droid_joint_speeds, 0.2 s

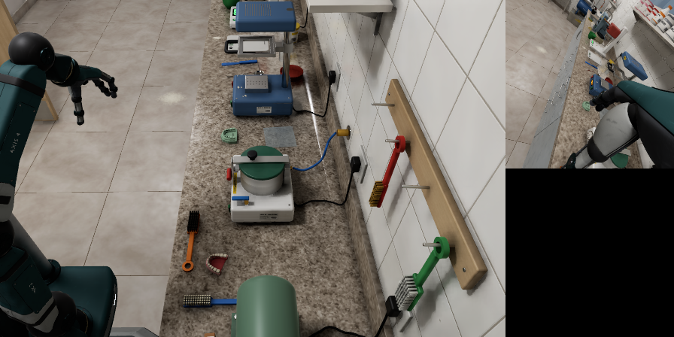R joints -69 -5 60 89 0, 183 365 453, 0 0 -100, 36 93 0, 96, tips 15 -12 123, 21 106 124, 4 106 125. Torso joints 488. Camera 570 -407 1032, 0 69 -72, 100 -1 -1

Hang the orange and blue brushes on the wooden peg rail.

[0.00, 0.00, 0.00, 0.00, 0.00, 0.00, 0.000, 0.005, 0.000, 0.000, -0.005, 0.000, 0.000, -0.005, 0.000, 0.000]
